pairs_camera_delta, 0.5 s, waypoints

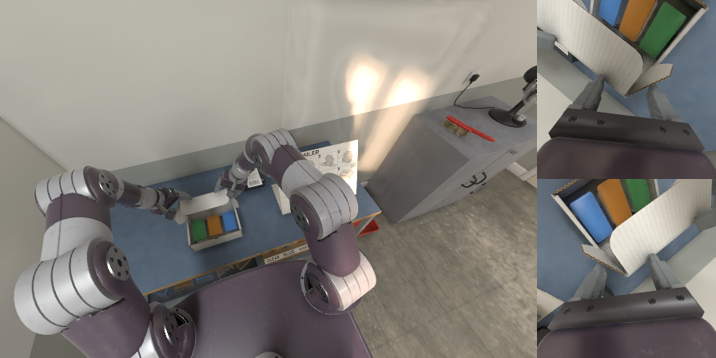R -180 53 878, -46 50 73, -89 -26 -39, 75. L -359 101 840, 27 22 94, -73 68 5, 75. Base. Head -18 53. Camera 940, 0 -60 -80

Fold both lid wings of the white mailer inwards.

R: position x=-7 y=+10 z=-3 rotation rx=-1.6 ry=+3.4 rz=+15.9 grip=-15 | L: position x=+12 y=+6 z=+1 rotation rx=+3.6 ry=-4.9 rz=-15.5 grip=-15 | base forward=+0 left=+0 turn_left=-0.1
